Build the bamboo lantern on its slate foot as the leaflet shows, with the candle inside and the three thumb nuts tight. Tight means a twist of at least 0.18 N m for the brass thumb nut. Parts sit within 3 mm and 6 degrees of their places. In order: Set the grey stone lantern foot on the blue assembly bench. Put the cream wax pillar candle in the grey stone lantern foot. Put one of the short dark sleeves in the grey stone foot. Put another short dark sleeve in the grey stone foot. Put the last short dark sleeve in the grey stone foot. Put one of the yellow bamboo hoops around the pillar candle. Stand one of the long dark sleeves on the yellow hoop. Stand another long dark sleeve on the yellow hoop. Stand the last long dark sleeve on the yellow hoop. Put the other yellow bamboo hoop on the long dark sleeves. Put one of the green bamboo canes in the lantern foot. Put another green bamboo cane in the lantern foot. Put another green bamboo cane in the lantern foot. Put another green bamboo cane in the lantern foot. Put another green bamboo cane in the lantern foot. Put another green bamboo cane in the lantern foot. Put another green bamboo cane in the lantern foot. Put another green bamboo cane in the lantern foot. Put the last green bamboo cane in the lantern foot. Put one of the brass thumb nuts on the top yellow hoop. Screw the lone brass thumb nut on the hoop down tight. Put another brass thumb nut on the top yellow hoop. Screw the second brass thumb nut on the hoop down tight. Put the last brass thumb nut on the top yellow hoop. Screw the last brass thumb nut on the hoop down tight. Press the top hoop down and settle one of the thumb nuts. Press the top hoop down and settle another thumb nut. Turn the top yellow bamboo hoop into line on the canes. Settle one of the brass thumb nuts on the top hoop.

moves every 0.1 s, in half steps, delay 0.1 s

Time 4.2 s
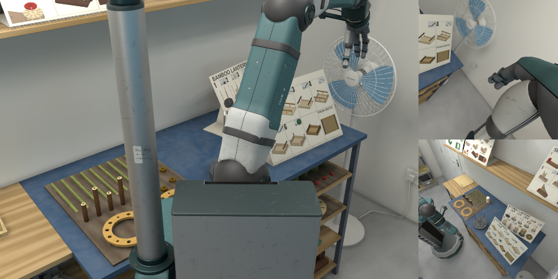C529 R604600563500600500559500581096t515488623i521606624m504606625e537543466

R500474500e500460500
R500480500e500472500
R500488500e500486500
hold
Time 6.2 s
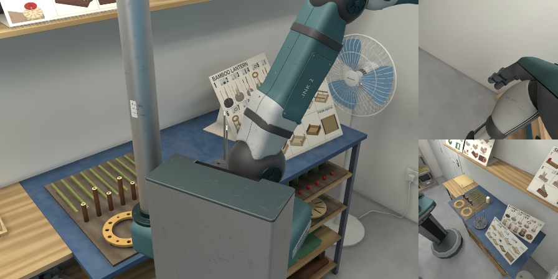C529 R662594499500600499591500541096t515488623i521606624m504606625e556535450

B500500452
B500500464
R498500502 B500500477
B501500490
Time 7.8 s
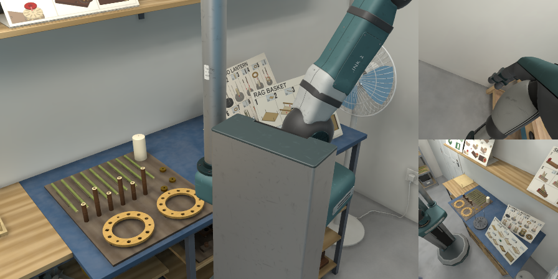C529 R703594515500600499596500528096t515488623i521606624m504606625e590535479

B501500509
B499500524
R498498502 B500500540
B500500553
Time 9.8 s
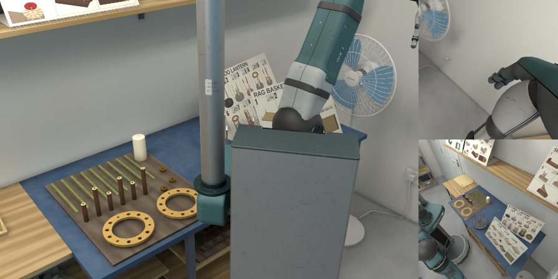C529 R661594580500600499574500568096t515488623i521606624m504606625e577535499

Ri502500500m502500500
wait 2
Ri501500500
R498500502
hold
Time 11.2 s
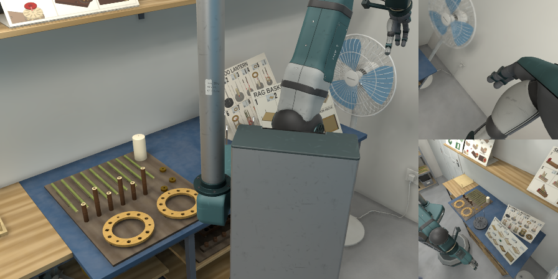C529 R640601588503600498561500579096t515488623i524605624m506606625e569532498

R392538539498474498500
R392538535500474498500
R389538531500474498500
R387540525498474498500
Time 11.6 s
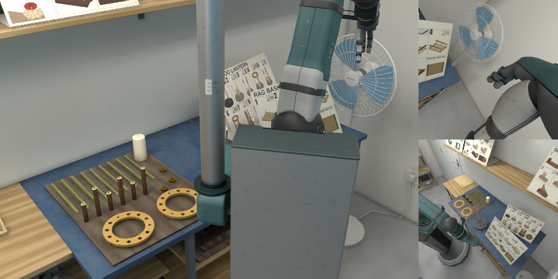C529 R619610595506600498545500589096t515488623i524605624m506606625e563531497

R387540521498474498500
R387540515500474498500
R384540509500472498500
R384540503500472498500
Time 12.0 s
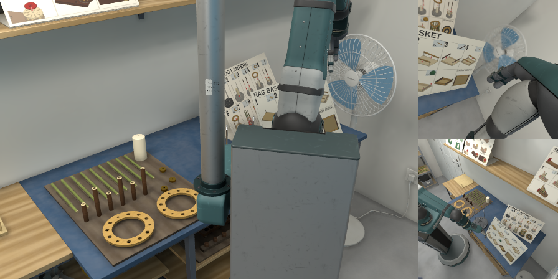C529 R596618599508600498527500596096t515488623i524605624m506606625e558530496

R386540499500472498500t500501500i500499500m500499500
R386542495500472498500
R385542491500472498500t500502501i500498501m500497500
R387542485500472498500
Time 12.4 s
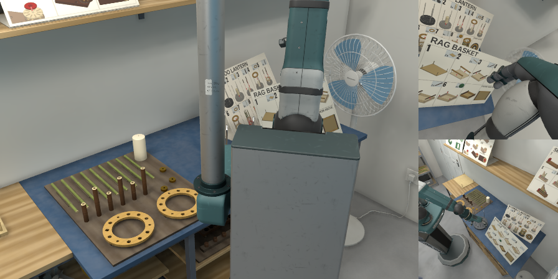C529 R573627598511599500506499600096t515489623i524604624m506606625e553529495

R387544479500470496500t500504501i500497501m501500500
R389544473500470496500t500509502i500495501m500498500
R390544469500470498500t500506501i500496500m500495500
R390544465500470498500i500496500
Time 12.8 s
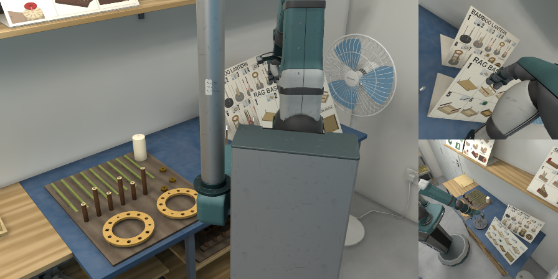C529 R551636593514599503485499599091t515495625i524600626m506603625e549529494

R394546463500470498500t500502499i500497499m500495500
R402546465500472498500i500497500m500495500
R416544470500476498500t500507501i500497501
R445544483500484500500t500501500i500499500m500499500
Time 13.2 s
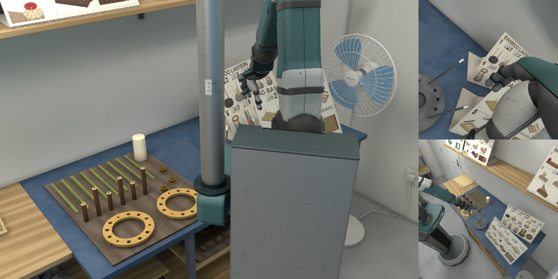C529 R531646585516598506464500593082t515498624i524596625m506596625e545529496

R472538491t500507501i500496500m500497500
R488522497t500515500i500493500m500493500
Rt500498500i500501500m500499500
hold
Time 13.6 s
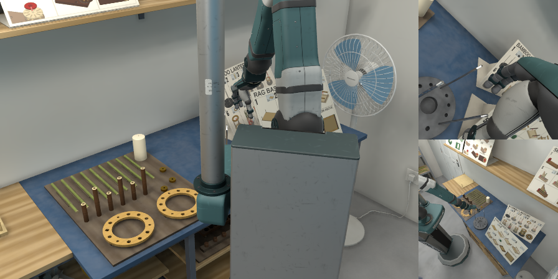C529 R526652584516598507460500592066t516509625i524590626m506591625e543531501

R500500500
R500506500t500494499i500503500m500503500
R498520496500498500500
R496538492t500496500i500503500m500504500
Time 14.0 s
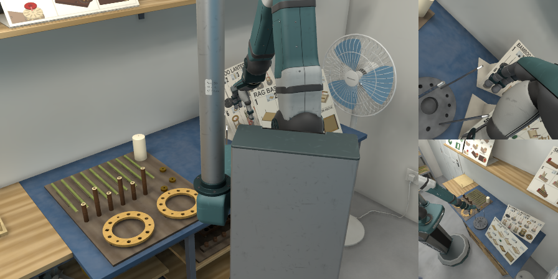C529 R525653583516599507460500592081t515499625i524595626m506595625e543531501

R494560492500498500500t500497500
R494578492500498500500
R496594494
R498600496
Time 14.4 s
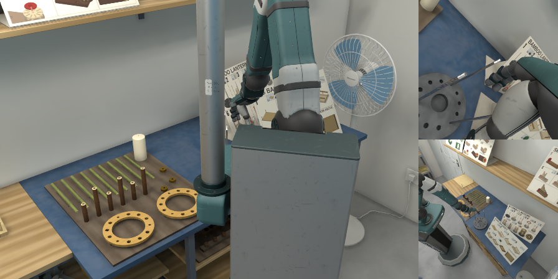C529 R524667582516598507458500591087t515496625i524598626m506598625e540535511

R500604498
R500604500
R500604500
R500602500
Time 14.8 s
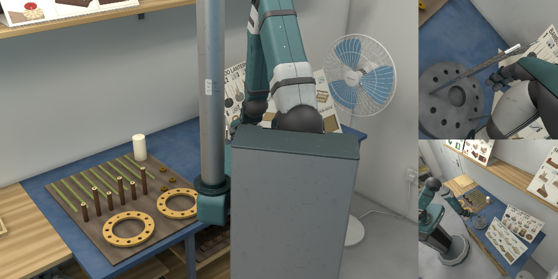C529 R524689582516598507458500591087t515496625i524598626m506598625e536548530

R500598500
R500588498
R500572498
R500556498
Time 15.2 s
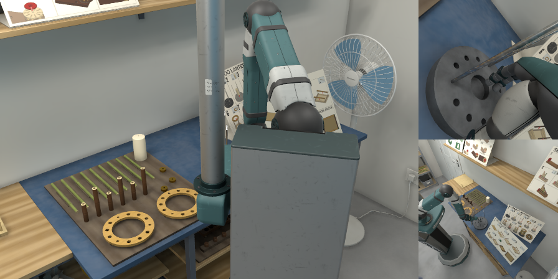C529 R524709581516598507458500591087t515496625i524598626m506598625e533566544

R500540500
R500526500
R500512500
hold
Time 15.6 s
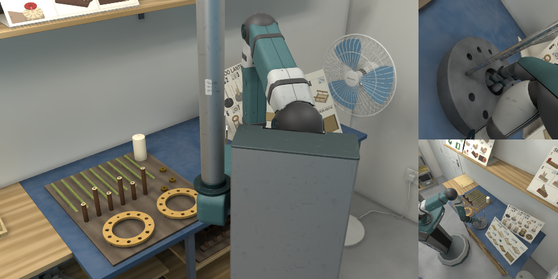C529 R524717581516598507458500591087t515496625i524598626m506598625e532576549

hold
Rt500507500i500493500m500492500
Rt500511500i500489500m500488500
Rt500511500m500488500
Rt500510500i500490500m500488500
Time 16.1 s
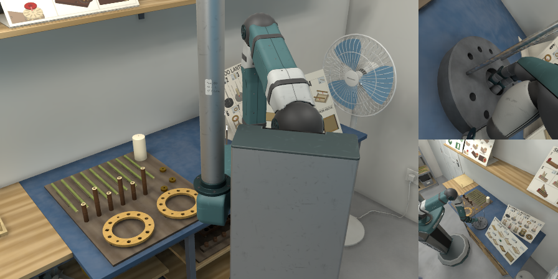C529 R524717581516598507458500591071t515504625i524589626m506589625e532576549

Rt500503500i500501500m500499500
Rt500512500i500496500m500495499
Rt501524498i499491500m500489498
R500500500t502531496i499485499m500484497
hold
Rt502532495i499483499m499482497
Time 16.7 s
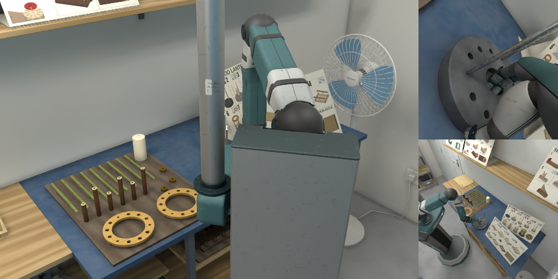C529 R524717581516598507458500591063t515508625i523586626m507586625e532576549

Rm499483497
hold
Ri500485499
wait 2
R484500511498504504500
R471498523496508510500
R458498534497510512500
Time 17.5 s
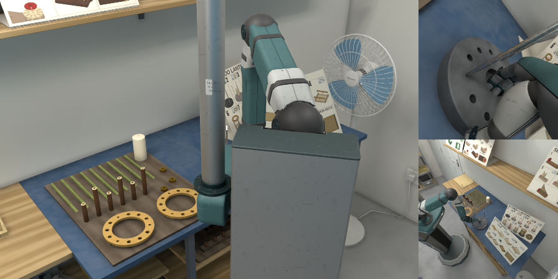C529 R523717582514599505460501592063t513504624i523583626m506582625e532576549

R446496543497510512500
R442496549497510514500
R442496549499510514500
R444496545499512514500
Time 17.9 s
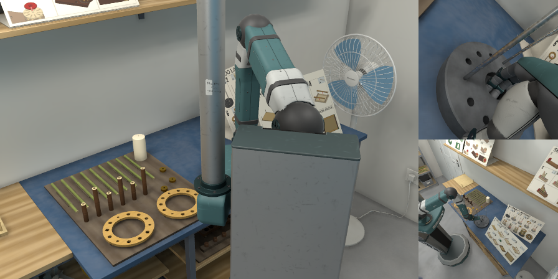C529 R515717588505600500468501595063t515500624i522580626m506577624e529577549

R442496547499512514500
R442496545499512514500
R442496547501512514500
R440496547501510516500
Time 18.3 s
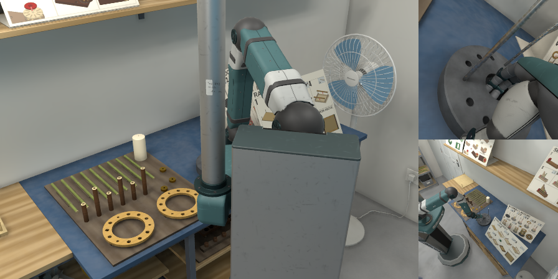C529 R505717595495600498477501597064t517500624i522581626m506577624e525579549

R440496543501510514500
R444496539501510514500
R449496532501508512500
R461496522
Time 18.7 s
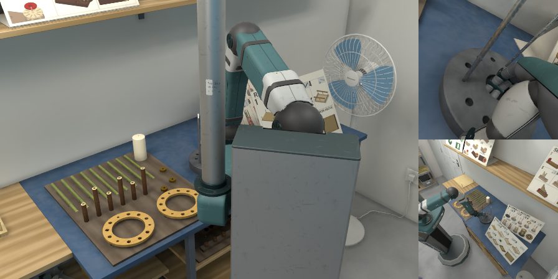C529 R497717602486599497486501599064t518500624i521581626m506576624e522582549

hold
hold
hold
R500500500500500500500
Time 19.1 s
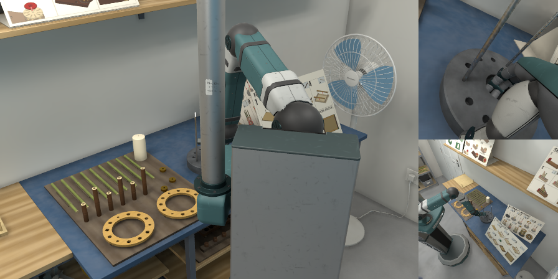C529 R495717604484599497487501599064t518501624i521582626m506577624e521583549

hold
Rt496537495i501487498
hold
R494500502
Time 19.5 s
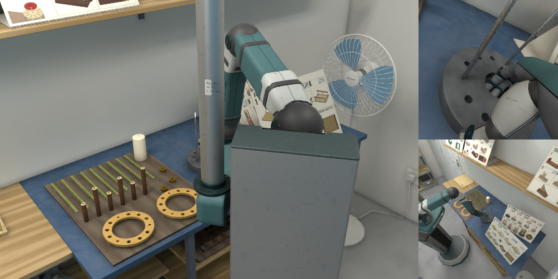C529 R496717604484599497488502599063t520503625i523584625m507579624e521582549

R500500500500500500500 B500500500
hold
R500500502t494535495i500485499m499489498
hold
Rt495527498i500489500m499491499
Rt498509500i500496500m500497500
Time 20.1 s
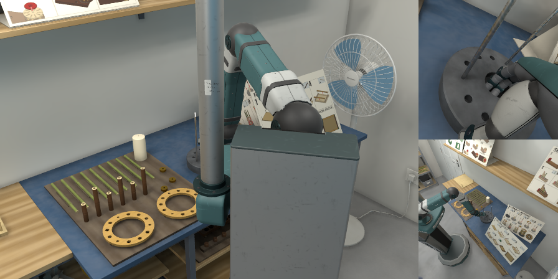C529 R496717603484599496488502599063t521503625i523584625m507579624e521582549

Rt500499500i500501500m500501500
Rt500497500i500503500m500503500
Rt499496500i500506500m500505500
Rt496491500i500513500m500519501
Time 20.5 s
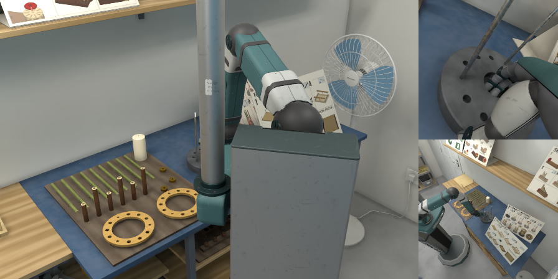C529 R496717604484599497488501599069t522499624i523586626m507581624e522582549

Rt494492500i500510500
Rt495498500i501506500m499515501
R498502498t497504500m499508500
hold
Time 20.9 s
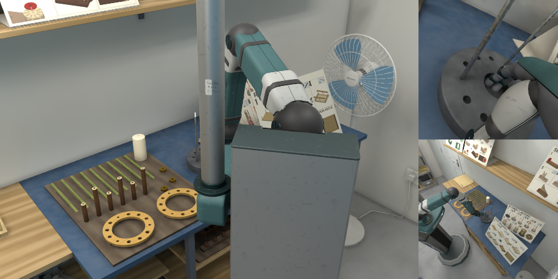C529 R496717604484599497488501599090t516493624i523597626m507598625e521582549

R500502500
R500502500
hold
Rm500501500
R498500498500500500500m499500500
R498498496502500502500m500499500
R504498492
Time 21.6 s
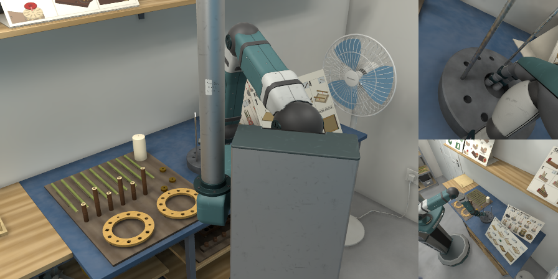C529 R496717604484599497488501599088t515496624i524597626m506601625e521582549

R512500489500502500500m500497500
R512500493m500498500
hold
hold
